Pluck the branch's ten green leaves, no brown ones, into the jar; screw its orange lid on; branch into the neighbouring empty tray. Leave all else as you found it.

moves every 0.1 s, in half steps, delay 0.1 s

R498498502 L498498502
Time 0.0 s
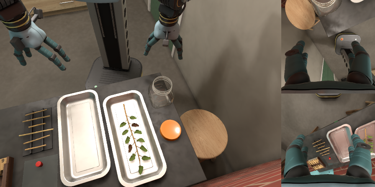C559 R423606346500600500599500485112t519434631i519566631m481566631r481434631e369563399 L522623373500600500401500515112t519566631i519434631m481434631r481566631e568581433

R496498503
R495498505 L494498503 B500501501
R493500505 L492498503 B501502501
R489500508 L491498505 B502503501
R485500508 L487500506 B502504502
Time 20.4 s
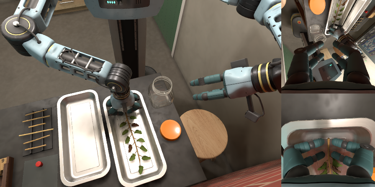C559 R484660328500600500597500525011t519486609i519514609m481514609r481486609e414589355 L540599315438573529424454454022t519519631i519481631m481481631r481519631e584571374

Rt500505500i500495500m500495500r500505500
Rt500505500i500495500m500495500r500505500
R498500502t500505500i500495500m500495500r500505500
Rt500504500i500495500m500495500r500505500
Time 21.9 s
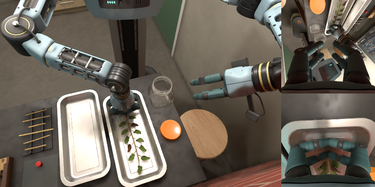C559 R484658328500600500597500525000t519494608i519506608m481506608r481494608e414588355 L541598315438573529424454454022t519519631i519481631m481481631r481519631e584571375

R498442502 L492492511
R499438504t500505496i500492494m500492494r500508494 L490500512
R501442504500498498500 L489506510
R499448508503490493500t500506495i500491492m500491493r500509493 L487512510
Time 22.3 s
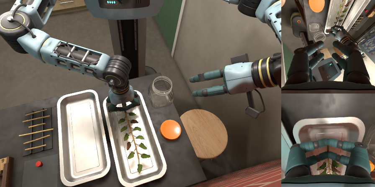C559 R484651328500600500597500525000t519494608i519506608m481506608r481494608e413585355 L540597316438573529424454454022t519519631i519481631m481481631r481519631e585570375

R500450510507478483500 L487514508
R498448512514466472500 L487514508
R498446512516458463500t500507495i500490492m500490492r500510492 L489514506
R498446512518454461500t500507494i500489491m500489491r500511491 L489514506
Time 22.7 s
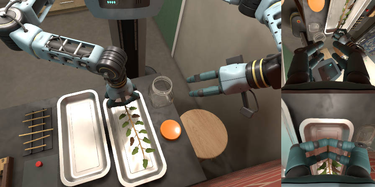C559 R484642329508600504594492534000t519494608i519506608m481506608r481494608e409583356 L538600317438573529424454454022t519519631i519481631m481481631r481519631e586572376

R500446514518454461500e467508511 L489514508
R501448520518454461500t500508494i500488490m500488490r500512490e473510510 L489514508
R504454526518454461500e479514509 L489514506
R506464536518454461500t500508493i500487489m500487489r500513489e485524508 L489514506
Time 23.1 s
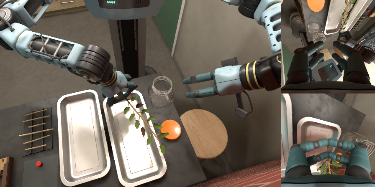C559 R485633331526595518578468554000t519494608i519506608m481506608r481494608e403585358 L536602318438573529424454454022t519519631i519481631m481481631r481519631e587573376

R507482543518454461500e489530508 L489514506500498500500
R507496545516458463500t500509492i500486487m500486488r500513488 L489514506
R508504541515464469500 L489514508
R507506529511474478500t500510491i500485486m500485486r500514486 L491514507
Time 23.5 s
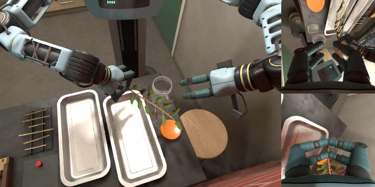C559 R486629338539585536553448567000t519494608i519506608m481506608r481494608e400589359 L535605318438573529424454454022t519519631i519481631m481481631r481519631e587574377

R503504518 L493512505
Ri500484485m500485485r500515485 L495508505
R499500504502498498500
Rt500511490i500484484m500484484r500516484
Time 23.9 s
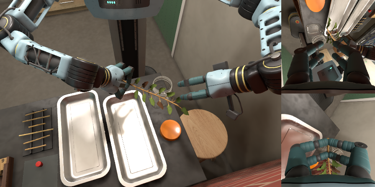C559 R487630342542579544540440570000t519494608i519506608m481506608r481494608e400592360 L534607319438573528425454454022t519519631i519481631m481481631r481519631e588575377

L498500502
Ri500483483m500483483r500517483
Rt500512489i500482482m500483482r500517482
hold
Rt500512488i500482481m500482481r500518481
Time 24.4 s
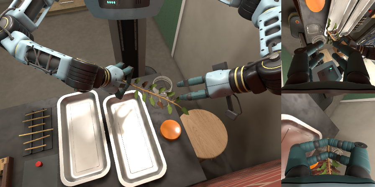C559 R487630342542579545539440569000t519494608i519506608m481506608r481494608e400592360 L534607319438573528425454454022t519519631i519481631m481481631r481519631e588575377

hold
Rt500513488i500481480m500481480r500519480 L500498502
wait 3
L488512504
L479524507
L473530508
L475528506
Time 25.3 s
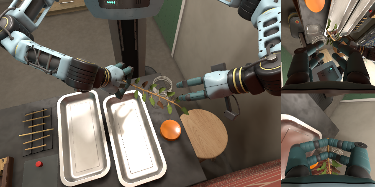C559 R487630342542579545539440569000t519494608i519506608m481506608r481494608e400592360 L533609319438573529424454454022t519519631i519481631m481481631r481519631e588575377

L483520505
L490510504
hold
Lt500495500i500504500m500504500r500496500
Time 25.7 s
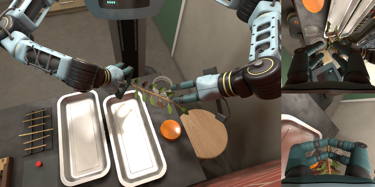C559 R487630342542579545539440569000t519494608i519506608m481506608r481494608e400592360 L529612319438573529425454454022t519519631i519481631m481481631r481519631e588577377

hold
Lt500495500i500504500m500504500r500496500
Lt500495500i500504500m500504500r500496500
Lt500495500i500504500m500504500r500496500
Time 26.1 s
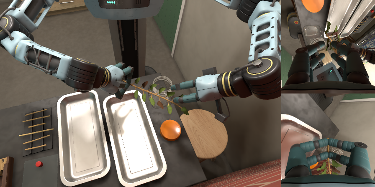C559 R487630342542579545539440569000t519494608i519506608m481506608r481494608e400592360 L529613319438573528425454454014t519514631i519485631m481484631r481515631e588577377

Lt500495500i500504500m500504500r500496500
Lt500495500i500504500m500504500r500496500
Lt500500499i500499500m500504500r500496500
Lt500500499m500504500r500496500
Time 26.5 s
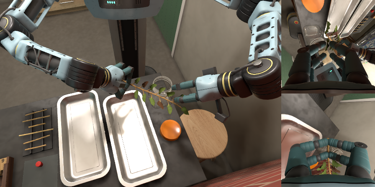C559 R487630342542579545539440569000t519494608i519506608m481506608r481494608e400592360 L529613319438573528425454454006t519510632i519487631m481489631r481511631e588577377

Lm500504500r500496500
Lm500504500r500496500
Li500502500m500501500r500499500
Lt500497499i500505498m500504498r500496498
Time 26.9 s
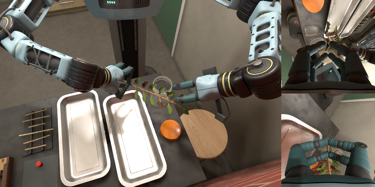C559 R487630342542579545539440569000t519494608i519506608m481506608r481494608e401592360 L529613319438573528425454454007t519510631i519487631m481493631r481507631e588577377

hold
Li500505498
Lt500497499
Li500504499
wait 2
L498496500
L496492499
L493488497
L493484495
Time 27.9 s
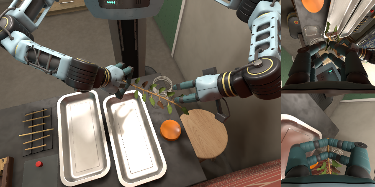C559 R487630342542579545539440569000t519494608i519506608m481506608r481494608e400592360 L529612319438573529425454454006t519509631i519488631m481493630r481507630e587577376

L504472497
L515462506
L515468530
L505486558
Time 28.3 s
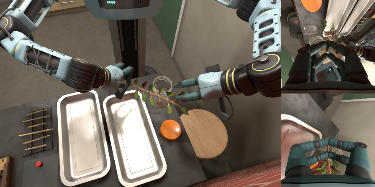C559 R487630342542579545539440569000t519494608i519506608m481506608r481494608e400592360 L530608319438573528425454454004t519509630i519489631m481493630r481507630e587576376

L482514580
L464540593e548512551
L451558599
L448564597
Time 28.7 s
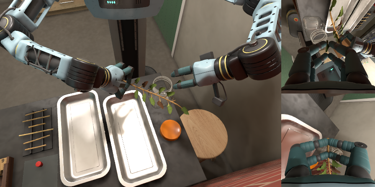C559 R487630342542579545539440569000t519494608i519506608m481506608r481494608e400592360 L527610331438573528424454454004t519509630i519489631m481493630r481507630e594576383

L456554580
L469538558i500503499m500503499r500497499
L483524533t500499500i500501500m500501500r500499500
L490516516t500501500i500499500m500499500r500501500
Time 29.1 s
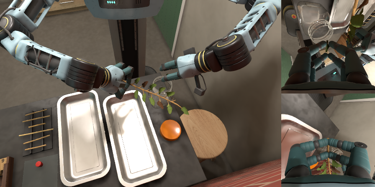C559 R487630342542579545539440569000t519494608i519506608m481506608r481494608e400592360 L521619343438573528424454454004t519509630i519489631m481493630r481507630e599579389

Lt500504500i500497500m500497500r500503500
Lt500506500i500495500m500495500r500505500
Lt500509500i500491500m500490500r500510500
Li500495500m500490500r500510500
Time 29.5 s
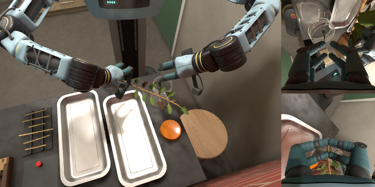C559 R487630342542579545539440569000t519494608i519506608m481506608r481494608e401592360 L520620344438573528425454454012t519513631i519485631m481490631r481510631e599580390

hold
hold
hold
hold
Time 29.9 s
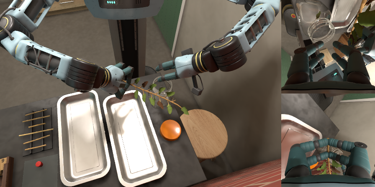C559 R487630342542579545539440569000t519494608i519506608m481506608r481494608e400592360 L520620344438573528425454454022t519519631i519481631m481481631r481518631e599580390

hold
hold
hold
hold
